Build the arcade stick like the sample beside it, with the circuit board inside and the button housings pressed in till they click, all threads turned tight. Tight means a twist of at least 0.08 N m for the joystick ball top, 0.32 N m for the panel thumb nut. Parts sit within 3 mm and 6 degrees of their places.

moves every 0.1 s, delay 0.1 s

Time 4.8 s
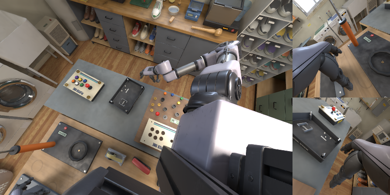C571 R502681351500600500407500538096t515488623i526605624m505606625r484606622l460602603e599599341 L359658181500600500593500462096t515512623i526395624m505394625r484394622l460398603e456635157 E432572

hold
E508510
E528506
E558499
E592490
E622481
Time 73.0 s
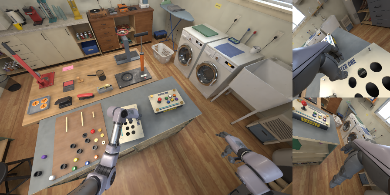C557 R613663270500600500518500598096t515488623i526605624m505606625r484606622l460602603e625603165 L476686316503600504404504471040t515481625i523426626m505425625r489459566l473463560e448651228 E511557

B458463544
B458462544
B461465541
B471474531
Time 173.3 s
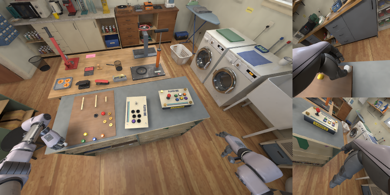C557 R615666271500600500520500598096t515488623i526605624m505606625r484606622l460602603e624606166 L342698275500600500432500573030t515475624i522431625m505430625r489460566l473463559e372618237 E511557

L502519500
L500515500499501501500
L500511500
L501507501
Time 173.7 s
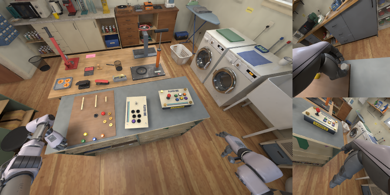C557 R615666271500600500520500598096t515488623i526605624m505606625r484606622l460602603e624606166 L343704275500600500432500574030t515475624i522431625m505430625r489460566l473463559e377623243 E511557

L500504500500500500500
hold
L500500500
hold
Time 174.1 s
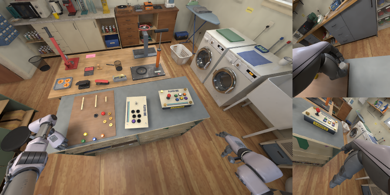C557 R615666271500600500520500598096t515488623i526605624m505606625r484606622l460602603e624606166 L343707275500600500433500574030t515475624i522431625m505430625r489460566l473463559e380623246 E511557

hold
L500500500500499500500t500499500i500501500m500501500
Lt500495500i500505500m500505500
L499500500500498500500
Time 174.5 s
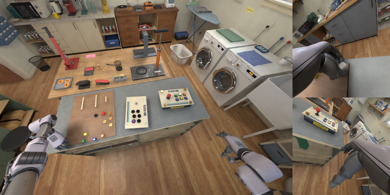C557 R615666271500600500520500598096t515488623i526605624m505606625r484606622l460602603e624606166 L343706275500600500432500573029t515475624i522431625m505431625r489460566l473463559e380623246 E511557

Lt500496500i500505500m500505500
L500500501500499500500t500496500i500505500m500505500
L500500500500499500500t500496500i500505500m500505500
L500500500500498500500t501500500i500501500m500501500
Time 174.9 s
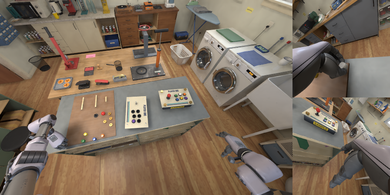C557 R615666271500600500520500598096t515488623i526605624m505606625r484606622l460602603e624606166 L343706275500600500431500572019t515471625i522437626m505437625r489460566l473463559e380623247 E511557

Lt501493498i500503499m500502499r500500499
L500500500500498500500t502486496i500506498m500505498r500500497l500500498
Lt502482494i499508497m500507497
L500500500500499500500t501483495r500500497l500500497
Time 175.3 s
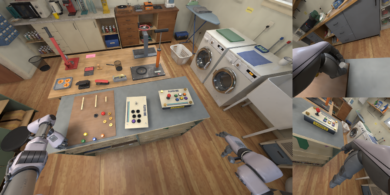C557 R615666271500600500520500598096t515488623i526605624m505606625r484606622l460602603e624606166 L343706275500600500429500570017t515470624i522437626m505438625r489460564l473463558e380623247 E511557

L500498500500499500500t501483495i499510497m500508497r500500497
L503489501500498500500l500500498
L508481503r500500497l500500498
L523481508500498500500r500499497l500500498
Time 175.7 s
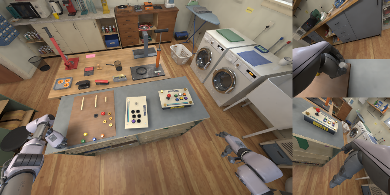C557 R616664272500600500519500598096t515488623i526605624m505606625r484606622l460602603e625604167 L344702276500600500427500569016t515469624i522438625m505438625r489460561l473463556e379620245 E511557

L540485515500497499500
L550491517500496499500r500499497l500499498
L552494519500495499500
L553496519500494499500
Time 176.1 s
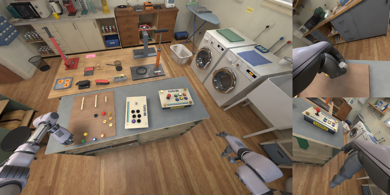C557 R615666271500600500520500598096t515488623i526605624m505606625r484606622l460602603e624606166 L359698282499600499425500566016t515469624i522438625m505438625r488459557l473462553e371619233 E511557

L552496520501495499500r500499499l500499498
L552496520501495499500
L551496520500495499500
L551496519500495499500
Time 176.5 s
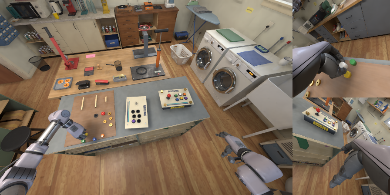C557 R615666271500600500520500598096t515488623i526605624m505606625r484606622l460602603e624606166 L381696290499600500420499560016t515469624i522438625m505438625r488458556l472461551e374624232 E511557

L551496519500495499500
L552496519500495499500
L551496520500496500500
L550496519500496500500
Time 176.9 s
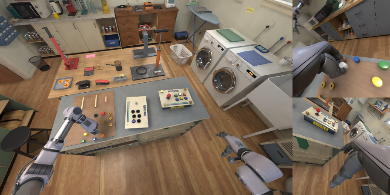C557 R615666271500600500520500598096t515488623i526605624m505606625r484606622l460602603e624606166 L403694298500600500416500554016t515469624i522438625m505438625r488458556l472461551e384633235 E511557

L550496519500495499500
L551495520500495499500
L551495520500495500500
L551496519501495500500
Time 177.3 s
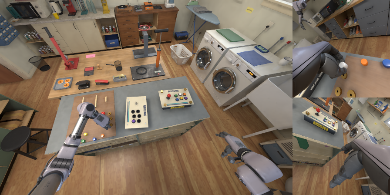C557 R615666271500600500520500598096t515488623i526605624m505606625r484606622l460602603e624606166 L427692308500600500412500547016t515469624i522438625m505438625r488458556l472461551e405644243 E511557

L550496518500495500500
L550496519500495500500
L551496520500496500500
L551496519500496500500
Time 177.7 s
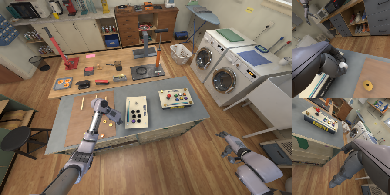C557 R615666271500600500520500598096t515488623i526605624m505606625r484606622l460602603e623606166 L448691316500600500409500541016t515469624i522438625m505438625r488458556l472461551e424648250 E511557

L551496519500495500500
L551496519501495500500
L550496519501495500500
L549496519500496500500
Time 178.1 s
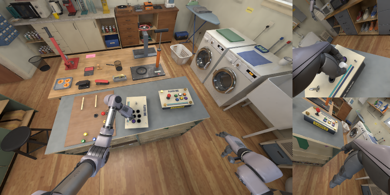C557 R615666270500600500520500598096t515488623i526605624m505606625r484606622l460602603e623606166 L467689323500600500407500535016t515469624i522438625m505438625r488458556l472461551e439647255 E511557

L544497517500496500500
L535501513501497500500
L522506508501498500500
L510506504
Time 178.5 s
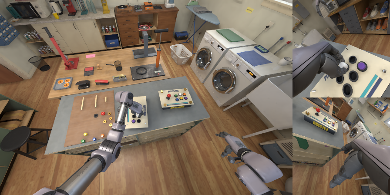C557 R616664272500600500519500598096t515488623i526605624m505606625r484606622l460602603e625604167 L485687330500600500405500531016t515469624i522438625m505438625r488458556l472461551e455640262 E511557

hold
L500500500
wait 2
L500502500
L499505500
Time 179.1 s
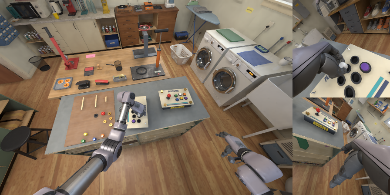C557 R615666271500600500520500598096t515488623i526605624m505606625r484606622l460602603e624606166 L485690330500600500405500530016t515469624i522438625m505438625r488458556l472461551e456641261 E511557

L499506500
L499505500
L500504500
L500503501
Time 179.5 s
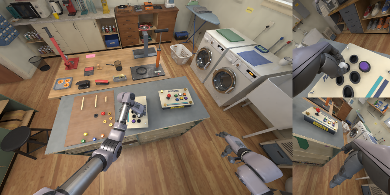C557 R615666271500600500520500598096t515488623i526605624m505606625r484606622l460602603e624606166 L485692330500600500405500530016t515469624i522438625m505438625r488458556l472461551e456641261 E511557

L500503500
L500503500
L500503500
L500503500
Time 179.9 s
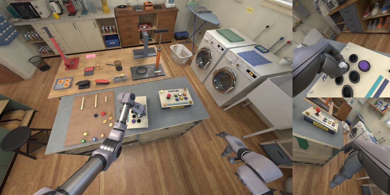C557 R616664272500600500519500598096t515488623i526605624m505606625r484606622l460602603e625604167 L486692331500600500405500530016t515469624i522438625m505438625r488458556l472461551e457639263 E511557

L500503500
L500504500t502484495m500509496r500499500l500499500
L500504500
L500504500
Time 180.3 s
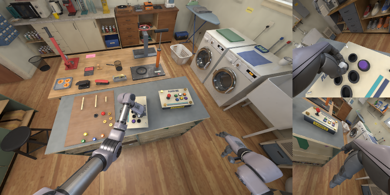C557 R615666271500600500520500598096t515488623i526605624m505606625r484606622l460602603e624606166 L485695330500600500405500530016t515469624i522438625m505438625r488457556l472461551e455641262 E511557

hold
hold
L500501500500499500500t502487496i499508497m500507497
Lt501495499i500503499m500503499
Lt500501500i500499500m500499500
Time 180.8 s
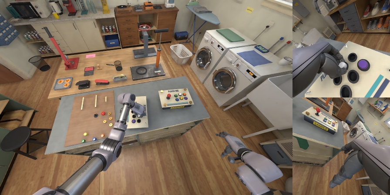C557 R615666271500600500520500598096t515488623i526605624m505606625r484606622l460602603e624606166 L485696330500600500405500530016t515469624i522438625m505438625r488457556l472460551e455641262 E511557

hold
Li500499500m500499500
L500501500500499500500t500500499i500498500m500499500
Lt500502500i500496500m500497500
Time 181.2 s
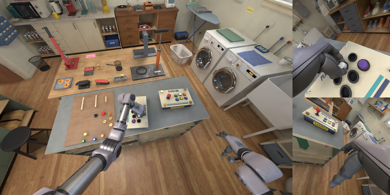C557 R616664272500600500519500598096t515488623i526605624m505606625r484606622l460602603e625604167 L486694331500600500404500529020t515472624i522437625m505437625r488457556l472460551e456639263 E511557

Lt500504500i501494501m500495500
Lt500503500m500495500
Lt500501500i500498500m500495500
Lm500496501
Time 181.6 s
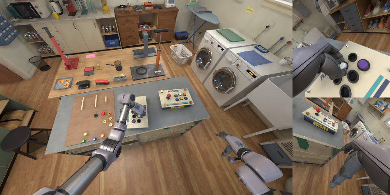C557 R616664272500600500519500598096t515488623i526605624m505606625r484606622l460602603e625604167 L486694331500600500404500529027t515475624i522432626m505434624r488457556l472460551e456639263 E511557

Lm500499501r500501502l500501502
L499494499t500501500i500498500m500500501r500502506l500501504
L497482498r500503507l501502505
L487478494500502500500i500499500r500502507l500502505
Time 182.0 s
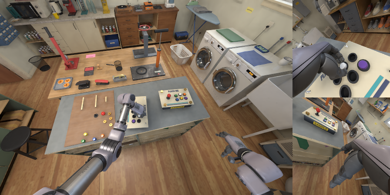C557 R615666271500600500520500598096t515488623i526605624m505606625r484606622l460602603e624606166 L485695330500600500404500529028t515474624i522432625m505431626r488458558l473461553e455641261 E511557

L471482487500505500500l500501504
L457491481500508500500r500500503l500500503
L450498478499509500500
L449502478499509500500
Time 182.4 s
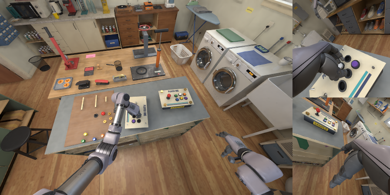C557 R615666271500600500520500598096t515488623i526605624m505606625r484606622l460602603e624606166 L474688325500600501406500535030t514475624i522430625m505431626r489460565l473462558e448645257 E511557

L449503478500508500500
L450504478500508500500
L449504477499509501500
L450504478499509500500
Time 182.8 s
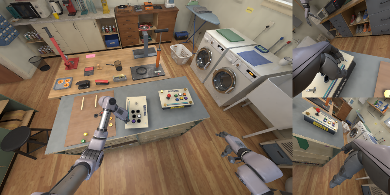C557 R615666271500600500520500598096t515488623i526605624m505606625r484606622l460602603e624606166 L453689315500600501411500546030t514475624i522431625m505431626r489460566l473462559e429648250 E511557

L449504478499508500500
L449504478500508500500
L450503478500509500500
L449503477500509500500
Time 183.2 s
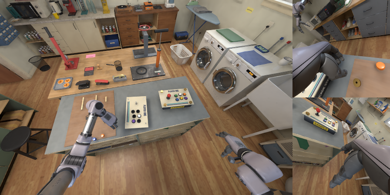C557 R615666271500600500520500598096t515488623i526605624m505606625r484606622l460602603e624606166 L432690306500600500418500557030t514475624i522431625m505431626r489460566l473462559e409646243 E511557

L448504477500509500500
L448504477499508500500
L450504477499508500500
L449503478500508501500
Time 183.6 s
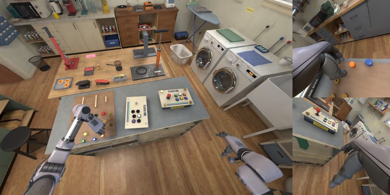C557 R615666271500600500520500598096t515488623i526605624m505606625r484606622l460602603e624606166 L410692296500600500426500567030t514475624i522431625m505431626r489460566l473462559e391638236 E511557

L449504477500509501500
L451504479500509500500
L454504479500508500500
L462507483500506500500
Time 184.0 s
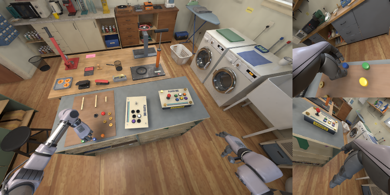C557 R615666271500600500520500598096t515488623i526605624m505606625r484606622l460602603e624606166 L389694287500600500435500576030t514475624i522431625m505431626r489460566l473462559e377627230 E511557

L473511488500504500500
L486512493500503500500
L495506497
hold
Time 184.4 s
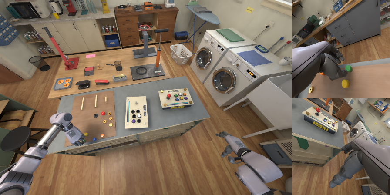C557 R615666271500600500520500598096t515488623i526605624m505606625r484606622l460602603e624606166 L377697281501600500440500580030t514475624i522431625m505431626r489460566l473462559e374624228 E511557

hold
hold
L500508501
L500517501
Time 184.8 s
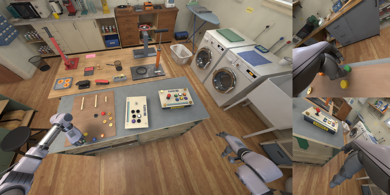C557 R615666271500600500520500598096t515488623i526605624m505606625r484606622l460602603e624606166 L376698281500600500441500580030t514475624i522431625m505431626r489460566l473462559e374624228 E511557

L502519500
L501515500
L500511500500500501500
L500508500
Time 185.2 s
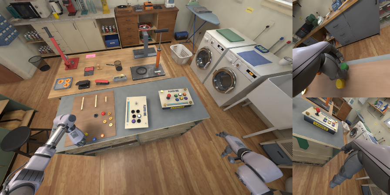C557 R615666271500600500520500598096t515488623i526605624m505606625r484606622l460602603e624606166 L376705281500600500441500580030t514475624i522431625m505431626r489460566l473462559e379629230 E511557

hold
hold
hold
L500500500500499500500t501497500i500504500m500505499
Lt501496500i500505500m500506499
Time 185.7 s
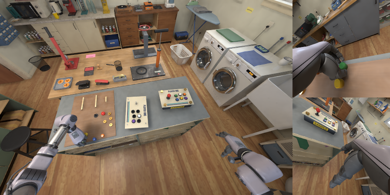C557 R615666271500600500520500598096t515488623i526605624m505606625r484606622l460602603e624606166 L377706281500600500441500580030t514475624i522431625m505431626r489460566l473462559e381631230 E511557

L500500500500499500500t500496500i500505500m500506500
L500500500500498500500t500496500i499505500m500505500
Lt500496500i500505500m500505500
L499500500500499500500t500501500i499506500m500501500
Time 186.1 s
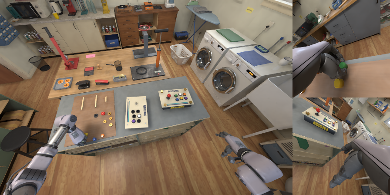C557 R615666271500600500520500598096t515488623i526605624m505606625r484606622l460602603e624606166 L377706281500600500439500579020t515472624i522436626m505437626r489460566l473462559e380631230 E511557

L500500500500499500500t500496499i500502499m500502499
L500500500500498500500t501489497i500504498m500504498r500500498l500500498
L500500500500498500500t502483495i500505498m500506497r500500497
Lt501488497i500504499m500505498l500500497
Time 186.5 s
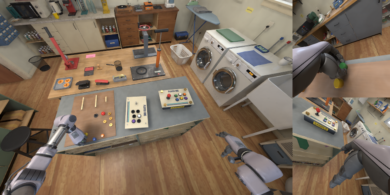C557 R615666271500600500520500598096t515488623i526605624m505606625r484606622l460602603e624606166 L376706281500600500437500578017t515471624i522438625m505439625r489460565l473462558e380630230 E511557

L500500500500499500500t501488497i500506498m500506498r500500497
L501498501500498500500r500500497l500500498
L503489502i499507498m500507497l500500498
L509480505500499500500r500500497l500500498
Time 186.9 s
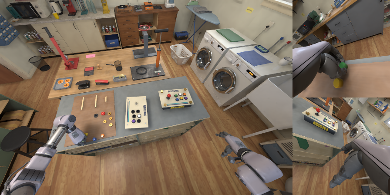C557 R615666271500600500520500598096t515488623i526605624m505606625r484606622l460602603e624606166 L377706281500600500435500576017t515470624i522438625m505439625r489460561l473462556e379630230 E511557

L522480512500497500500t501487496l500499498
L537485520500495499500t501486496r500499497l500499498
L546491525500494499500t501485496i499507498l500499498
L549493528500494500500m500507497r500499498l500499498
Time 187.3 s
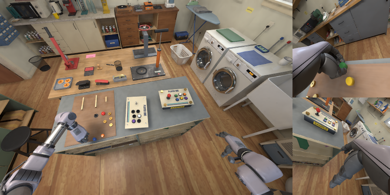C557 R615666271500600500520500598096t515488623i526605624m505606625r484606622l460602603e624606166 L385699286500600500432500574017t515470624i522438625m505439625r488459558l473461553e379629230 E511557

L548494528500494500500t502485496r500499499
L548495527500494500500
L548495527500494499500i499508497m500508497r500499499l500499499
L550495527500494499500t502484495r500499499
